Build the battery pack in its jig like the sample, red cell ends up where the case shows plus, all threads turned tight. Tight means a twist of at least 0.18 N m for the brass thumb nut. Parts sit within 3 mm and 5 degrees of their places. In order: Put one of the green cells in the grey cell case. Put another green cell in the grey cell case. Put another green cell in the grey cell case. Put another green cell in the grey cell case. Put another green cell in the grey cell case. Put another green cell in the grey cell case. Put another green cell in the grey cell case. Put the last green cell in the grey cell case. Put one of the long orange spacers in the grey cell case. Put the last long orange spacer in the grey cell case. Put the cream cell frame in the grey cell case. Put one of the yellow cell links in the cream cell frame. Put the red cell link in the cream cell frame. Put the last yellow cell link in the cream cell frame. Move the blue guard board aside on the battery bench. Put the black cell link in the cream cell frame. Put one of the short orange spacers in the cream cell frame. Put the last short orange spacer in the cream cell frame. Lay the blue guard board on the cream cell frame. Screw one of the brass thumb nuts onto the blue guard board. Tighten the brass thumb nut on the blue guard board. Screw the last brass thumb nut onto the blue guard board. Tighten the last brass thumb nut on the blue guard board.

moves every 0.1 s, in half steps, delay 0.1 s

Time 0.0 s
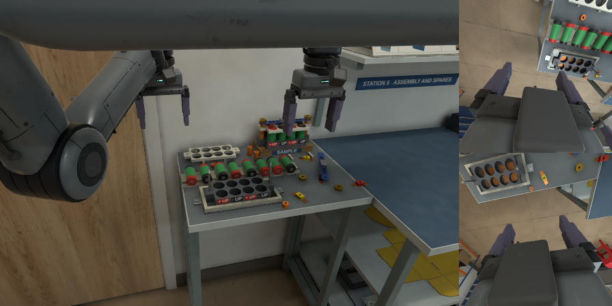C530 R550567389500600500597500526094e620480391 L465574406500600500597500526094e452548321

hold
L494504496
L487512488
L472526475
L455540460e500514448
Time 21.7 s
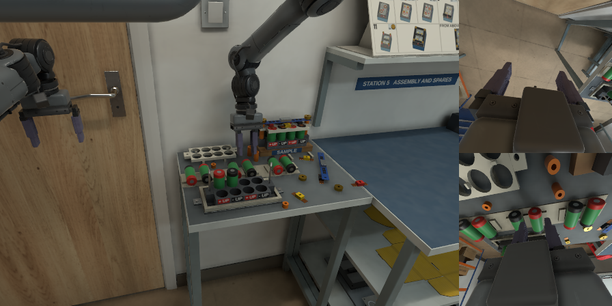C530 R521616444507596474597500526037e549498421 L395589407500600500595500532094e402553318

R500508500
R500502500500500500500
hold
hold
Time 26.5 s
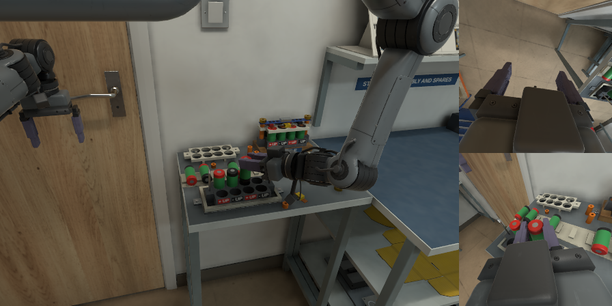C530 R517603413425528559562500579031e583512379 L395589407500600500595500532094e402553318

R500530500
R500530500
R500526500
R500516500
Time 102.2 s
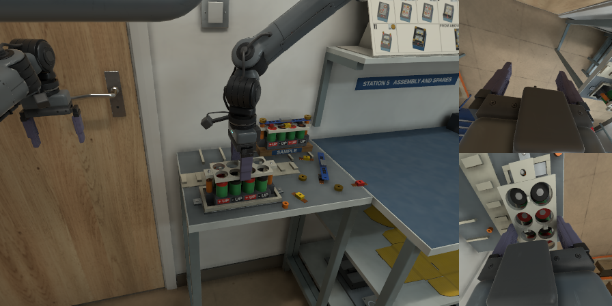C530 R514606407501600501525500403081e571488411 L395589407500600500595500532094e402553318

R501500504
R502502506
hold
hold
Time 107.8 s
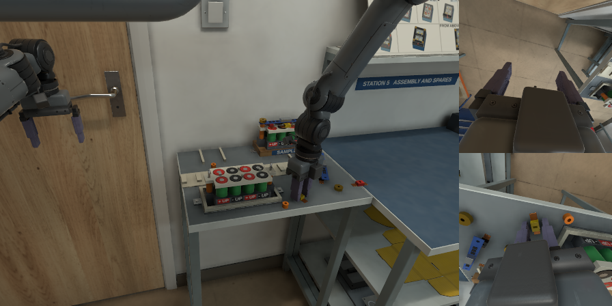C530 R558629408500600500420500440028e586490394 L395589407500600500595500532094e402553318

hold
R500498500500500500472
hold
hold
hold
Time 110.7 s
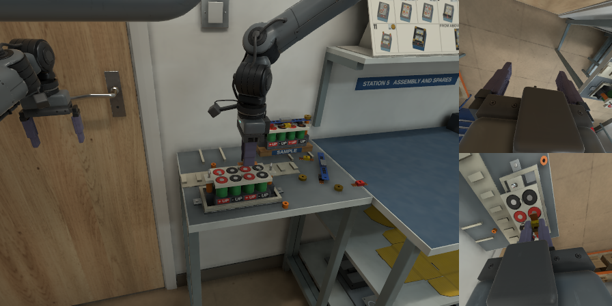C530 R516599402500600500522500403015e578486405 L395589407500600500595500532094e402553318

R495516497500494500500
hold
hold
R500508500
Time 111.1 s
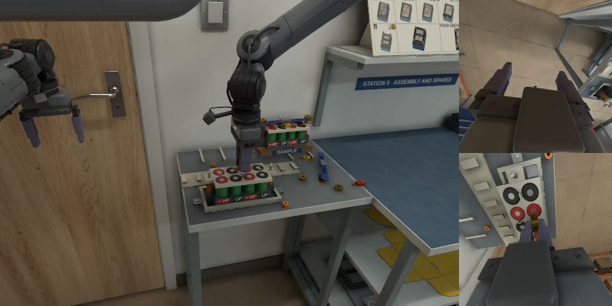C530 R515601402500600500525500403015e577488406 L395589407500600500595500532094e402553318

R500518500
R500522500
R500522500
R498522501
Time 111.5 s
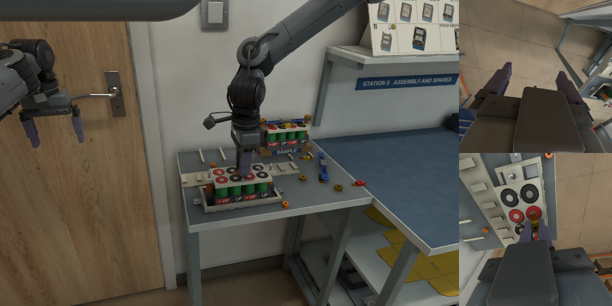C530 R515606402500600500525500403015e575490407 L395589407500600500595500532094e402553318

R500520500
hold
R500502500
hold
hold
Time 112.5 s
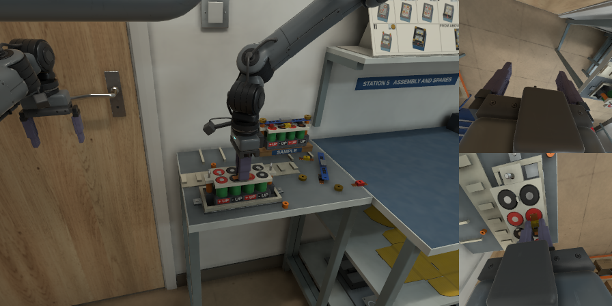C530 R515608402500600500525500403021e574491407 L395589407500600500595500532094e402553318

hold
hold
hold
R510484503500508500500
R523466507500522500500
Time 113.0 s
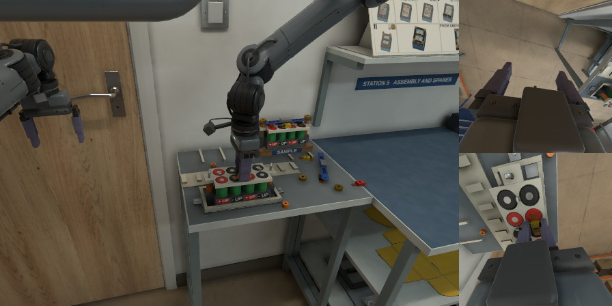C530 R516607402500600500523500403023e575490406 L395589407500600500595500532094e402553318

R551462514500550500500
R579466520500576500500
R594468521500590500500
R596468522500592500500
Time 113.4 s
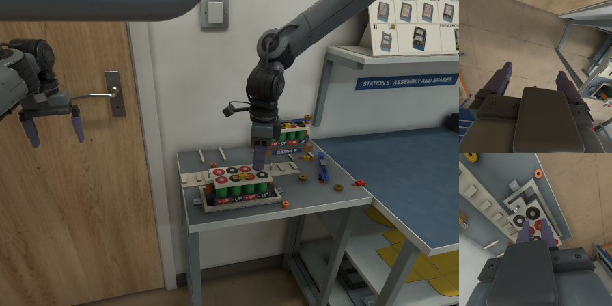C530 R531599406500600500471500404023e588481394 L395589407500600500595500532094e402553318

R593468525500592500500
R593472525500592500500
R592482524500592500500
R592490524500590500505
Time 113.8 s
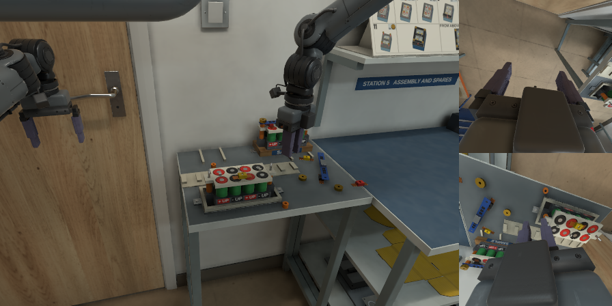C530 R552593412500600500415500447023e597473379 L395589407500600500595500532094e402553318

R591502524500588500500
R591514524500588500500
R590526522499588498500
R588536523499588498500
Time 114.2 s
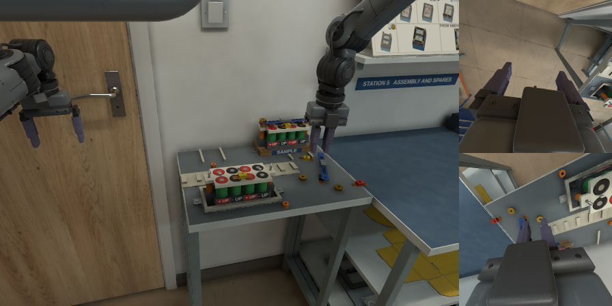C530 R573596417500600500401500512028e599471374 L395589407500600500595500532094e402553318

R585546522500586500500
R585552522500586500500
R587554521502586499500
R586552524502584499500
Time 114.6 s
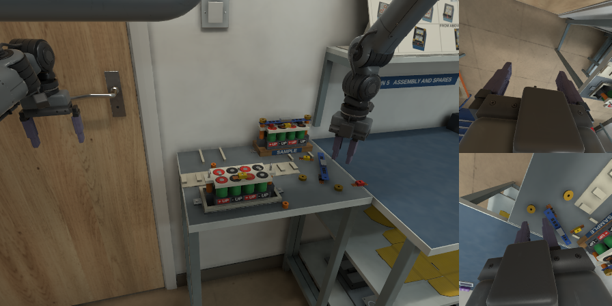C530 R592607422500600500430500572028e596475380 L395589407500600500595500532094e402553318

R583552520499580498500e476534546
R574552519499574498500
R551542519502550499500
R527536504500524500500
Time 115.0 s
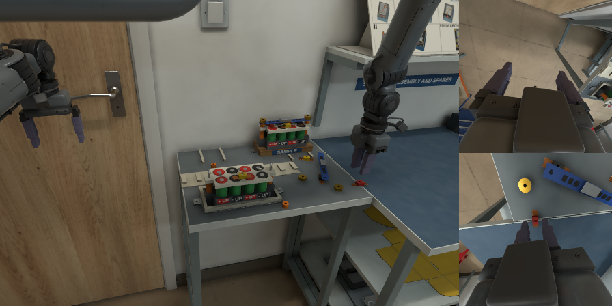C530 R608618426499600500475500597028e590484389 L395589407500600500595500532094e402553318

R508522499
R500506500501502497500
hold
R500500500500500500500
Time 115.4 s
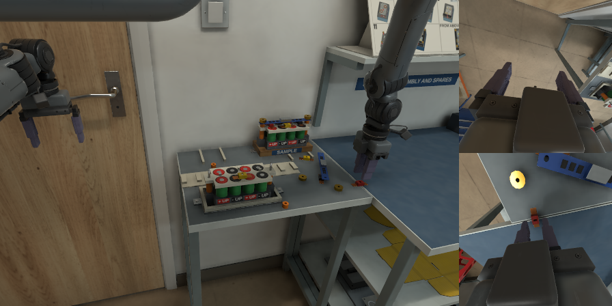C530 R609621426500600500479500598028e589486390 L395589407500600500595500532094e402553318

hold
R499500498
R499502498
R502510499
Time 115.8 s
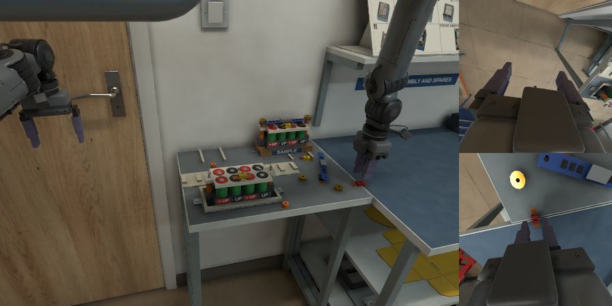C530 R609621426500600500479500598028e589486390 L395589407500600500595500532094e402553318

R500518500
R499526498500502500500
R500530500
R500526500
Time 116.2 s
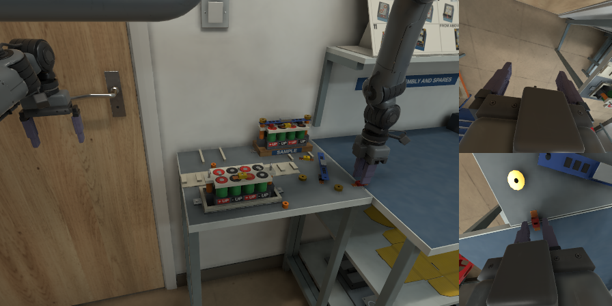C530 R609626426500600500480500598028e587491392 L395589407500600500595500532094e402553318

R500518500
hold
R500502500
R501500502500500500472
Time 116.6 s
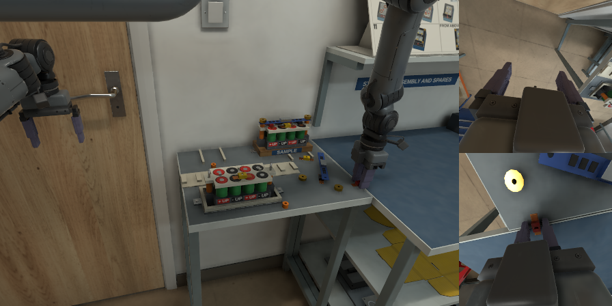C530 R609629426500600500480500598028e585493393 L395589407500600500595500532094e402553318

hold
hold
hold
hold
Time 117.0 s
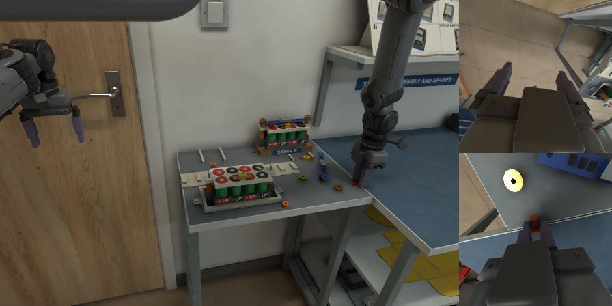C530 R609629426500600500480500598016e585493393 L395589407500600500595500532094e402553318

hold
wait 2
R491482499500496500500
R479466494500490500500
R454458488500480500500
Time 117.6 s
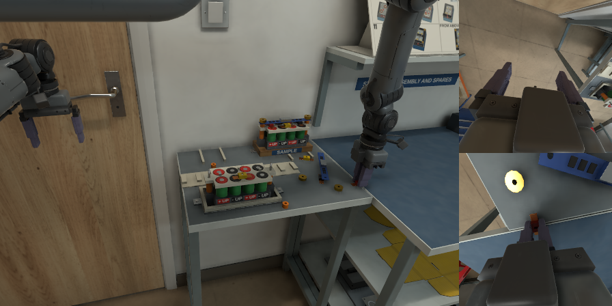C530 R607626426500600500478500597015e588489392 L395589407500600500595500532094e402553318

R425456483500468500500
R409456482500462500500
R409458482498462501500
R409458482498462501500
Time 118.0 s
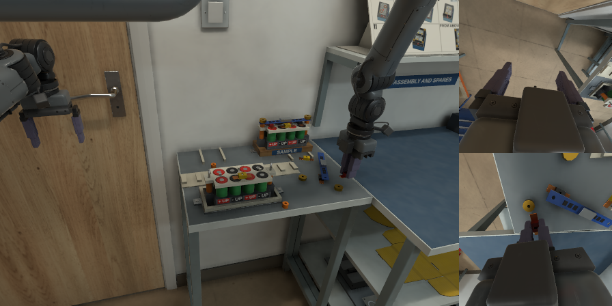C530 R591616422501600500455500589015e593479385 L395589407500600500595500532094e402553318

R409456480500462500500
R409458480501460502500
R409460480499460503500
R407464481498462501500
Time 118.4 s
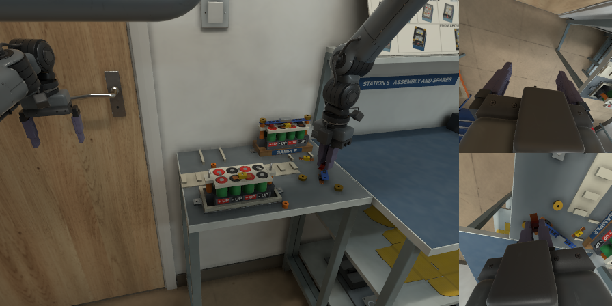C530 R571606418500600501430500571015e595476381 L395589407500600500595500532094e402553318

R405470482500460500500
R404476480500458500500
R404480480498460501500
R402486480498460501500
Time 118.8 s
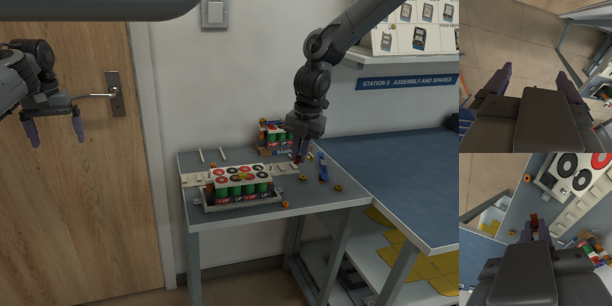C530 R549600413500600500411500546015e593477386 L395589407500600500595500532094e402553318

R402492480500458500500
R400496479500456500500e457528561
R400498479500458500500e447528569
R400498479500458500500e437530570
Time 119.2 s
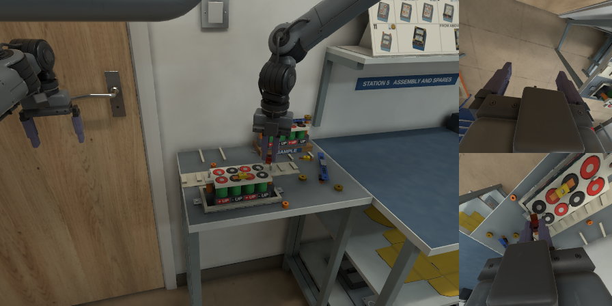C530 R527598409500600500401500515015e584483399 L395589406500600500595500532094e402553318

R402498478498458501500e430530568
R404502480498460501500
R414506483500464500500
R443514488500476500500
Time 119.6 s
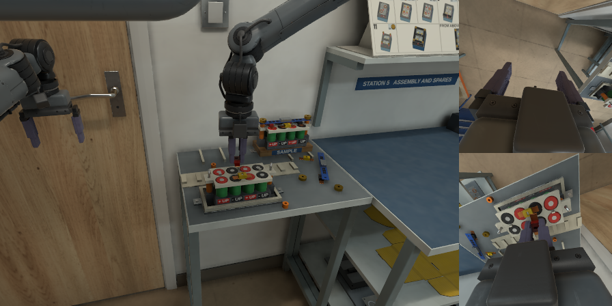C530 R506598404500600500401500483015e567491413 L395589407500600500595500532094e402553318

R475520494500488500500
R495514497
hold
hold
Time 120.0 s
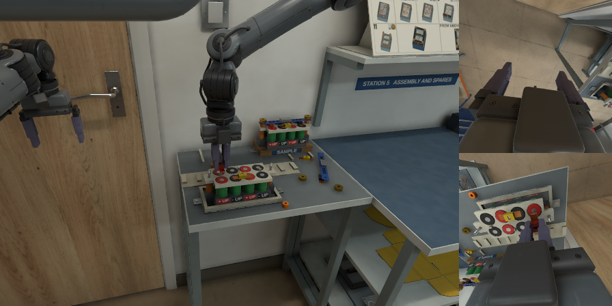C530 R500601403500600500403500475015e563493415 L395589407500600500595500532094e402553318

R500510500
R499518498
R499522498
R500522500
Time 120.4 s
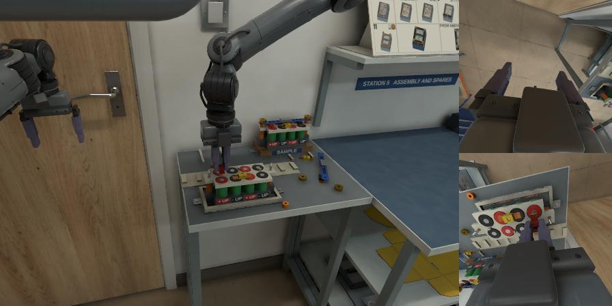C530 R500604403500600500403500475015e563495415 L395589407500600500595500532094e402553318

R500522500
R501518502
R500512500
R500504500
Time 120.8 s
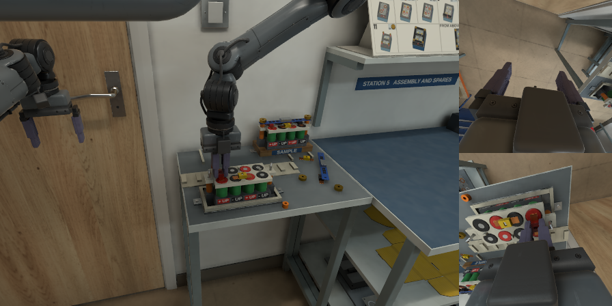C530 R500608403500600500403500475015e562497415 L395589407500600500595500532094e402553318

hold
hold
R500504500500498500510
R500504500500498500508
hold
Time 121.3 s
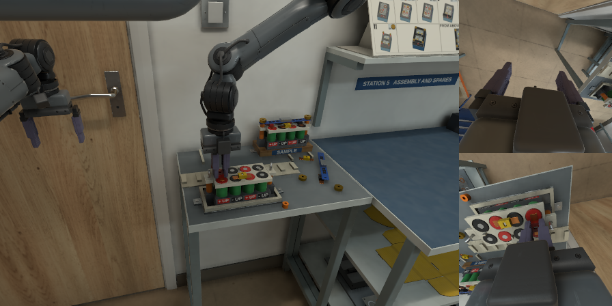C530 R500608403500600500403500474015e562497415 L395589407500600500595500532094e402553318

hold
hold
hold
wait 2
R500484500
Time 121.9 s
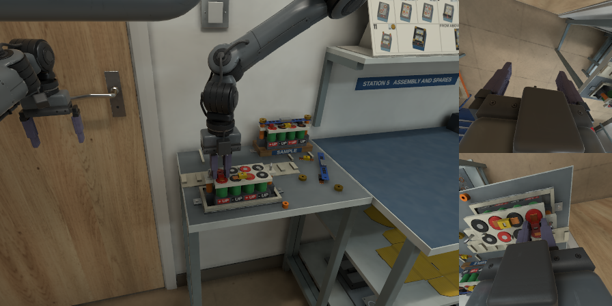C530 R500609403500600500403500474023e562497415 L395589407500600500595500532094e402553318

R503468503500504500505
R515460512500512500500
R529456522498520501500
R546458535494534502500
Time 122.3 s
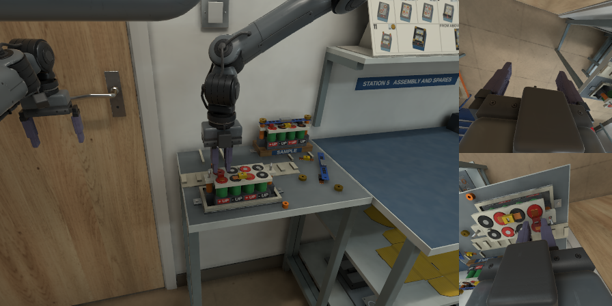C530 R502602405500600500402500480028e567492413 L395589407500600500595500532094e402553318

R562464546492546503500
R571470554492554501500
R575472559492558501500
R576474561492558503500
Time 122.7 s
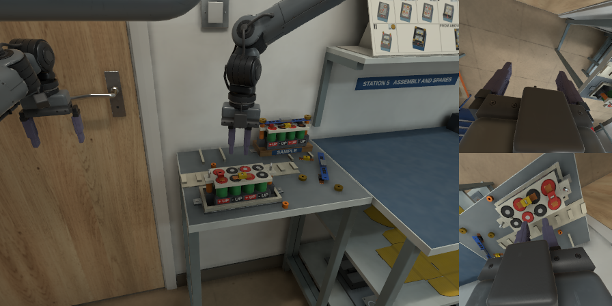C530 R516594416498600495401498517028e580483404 L395589407500600500595500532094e402553318

R577478558492556503500
R575486559494556502500
R571496560494556502500
R571510558495556504500e511488488
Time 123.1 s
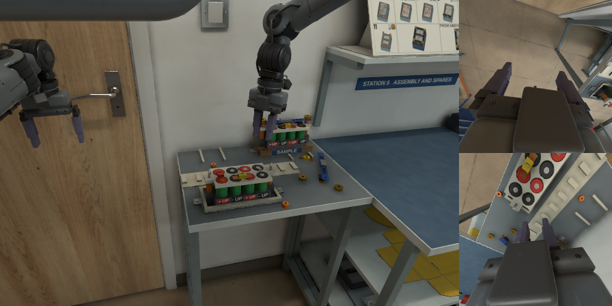C530 R533590429492599491418499558028e587479396 L395589407500600500595500532094e402553318

R570520557496554506500
R568532557496552506500
R567544555497552505500
R565550556497552505500
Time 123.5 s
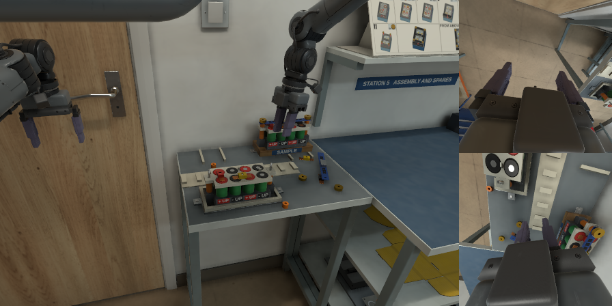C530 R549595442484598492449499586028e586480397 L395589407500600500595500532094e402553318

R565554556498552507500
R566556558500550506500
R565554556499550504500
R563554555497550505500
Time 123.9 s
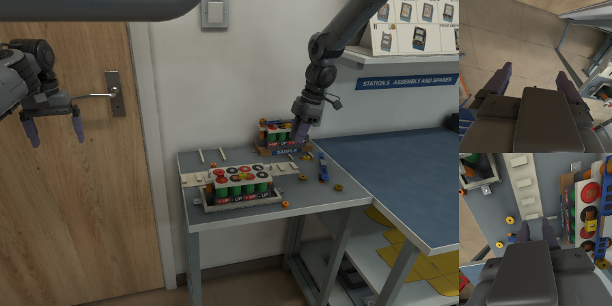C530 R563607454478597498487499599028e580488402 L395589407500600500595500532094e402553318

R557554548499544504500
R538548531501528502500
R520538514501514502500
R506520506
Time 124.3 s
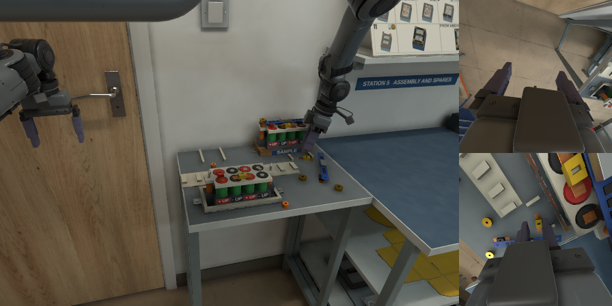C530 R574618463474597503514500599028e571500406 L395589407500600500595500532094e402553318

hold
R503500501
hold
hold
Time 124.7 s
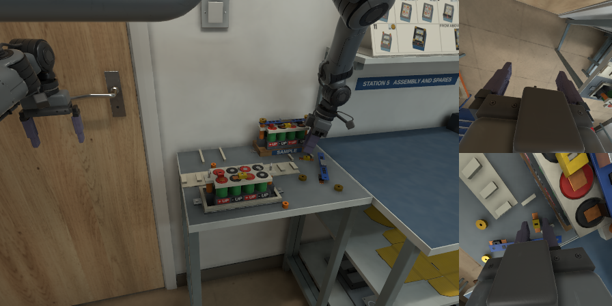C530 R574620464474596504515500599028e570501406 L395589407500600500595500532094e402553318

R499510498
R501520497
R499526498499502498500
R500530500
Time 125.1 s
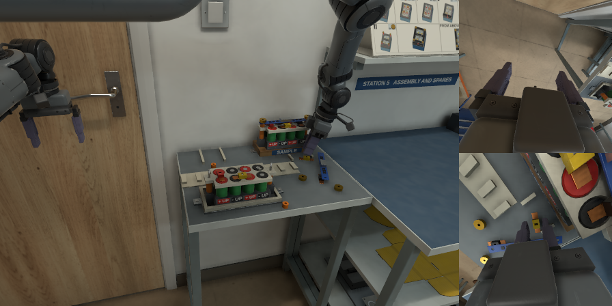C530 R574623463474597504516500599028e567505407 L395589407500600500595500532094e402553318

R500526500500500500500
R500518500
R500510500
hold
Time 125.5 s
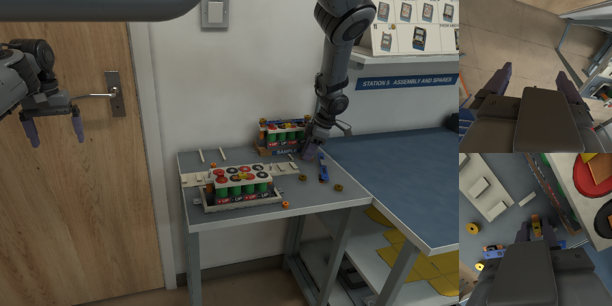C530 R574628463475597504516500599028e562510407 L395589407500600500595500532094e402553318

hold
R500500500500500500472
hold
hold
hold
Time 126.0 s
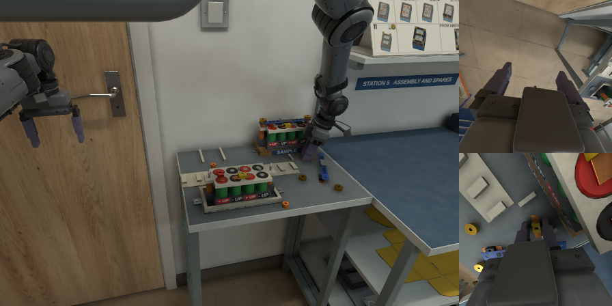C530 R574628463475597504516500599023e562510407 L395589407500600500595500532094e402553318

hold
hold
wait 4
R503500501
hold
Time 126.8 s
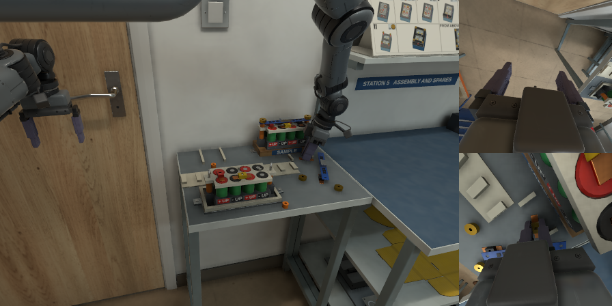C530 R574628463475597504516500599015e562510407 L395589407500600500595500532094e402553318

hold
R494486494
R482470483500496500500
R461462467500492500500
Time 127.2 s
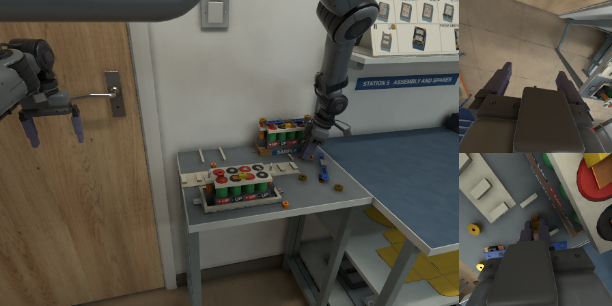C530 R572625462475597504515500599015e568505406 L395589407500600500595500532094e402553318

R438464449500488500500
R424466439501486502500
R419466435499484503500
R419466435498484501500
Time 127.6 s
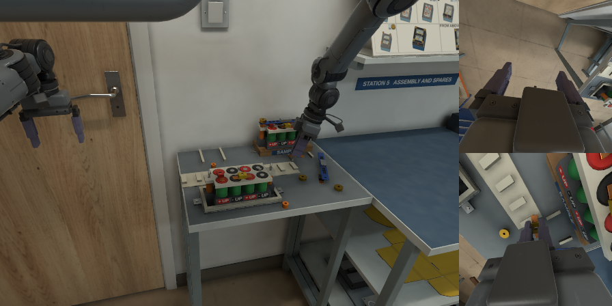C530 R558617449475597502505500600015e582493398 L395589407500600500595500532094e402553318

R421466434498484501500
R421468434499486503500
R421468436499486503500
R421466436500484500500
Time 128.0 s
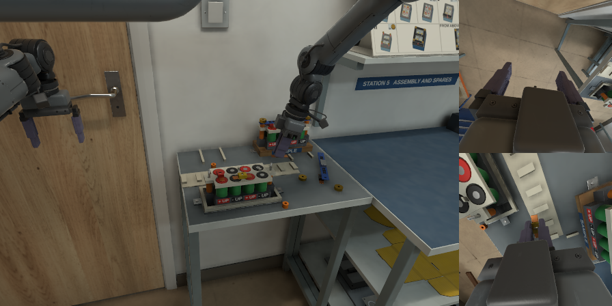C530 R540609435475597498494500600015e587487393 L395589407500600500595500532094e402553318

R421466436500484500500
R423468435498486501500
R423468435498486501500
R424470439501486502500
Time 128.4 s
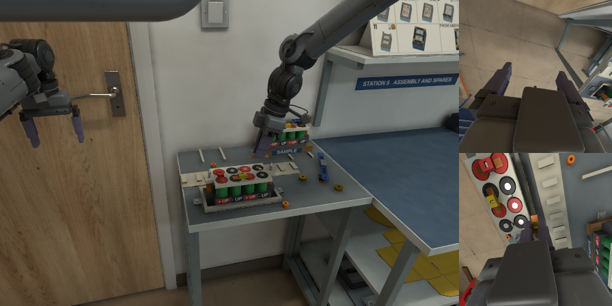C530 R523602420475597495482500598015e588486392 L395589407500600500595500532094e402553318

R432476443501486502500e491504511
R453494461498490501500
R477512482
R493514492
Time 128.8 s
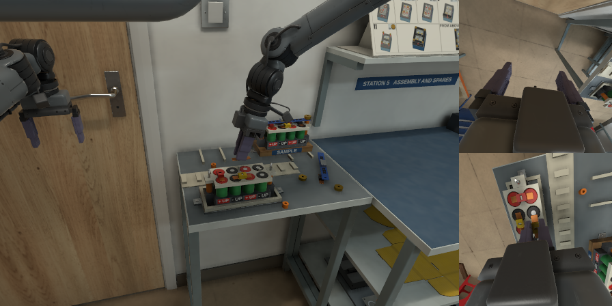C530 R512600411475597493475500597015e586488395 L395589407500600500595500532094e402553318

R499506496
hold
hold
hold
R498508501
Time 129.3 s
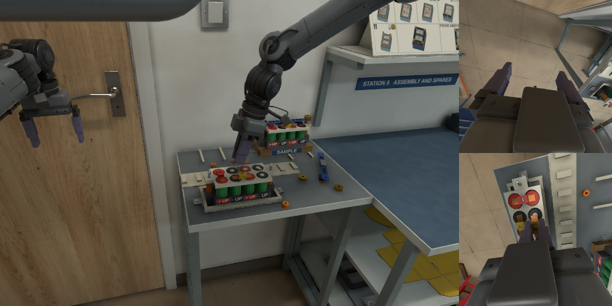C530 R512601411475597493475500597015e586489395 L395589407500600500595500532094e402553318

R498516501500498500500
R498522501
R500524500
R502522499
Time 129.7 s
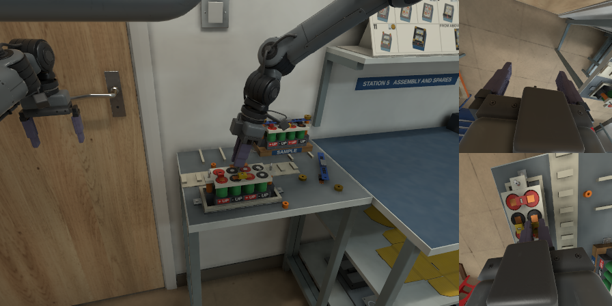C530 R511605411475597493474500597015e584491396 L395589407500600500595500532094e402553318

R500518500
R500510500
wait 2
R500504500500500500510
R500504500500500500508
hold
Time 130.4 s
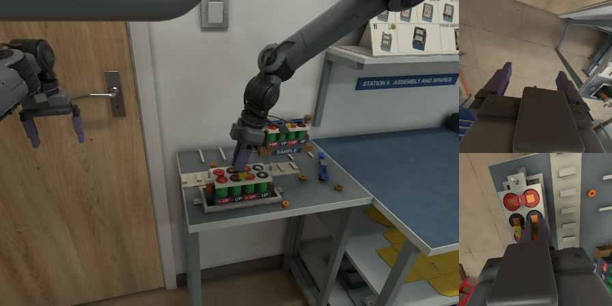C530 R512607411475597493474500597015e583492396 L395589407500600500595500532094e402553318

hold
hold
hold
hold
